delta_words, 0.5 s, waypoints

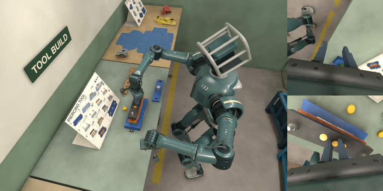R -66 989 847, 0 100 0, -45 0 89, 15. L 22 979 500, -1 97 26, -100 0 -4, 42. Base. Camera 1122, -1 74 67, 100 2 0

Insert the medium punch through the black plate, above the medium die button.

R down 1 open 12 L right 0 B500500500
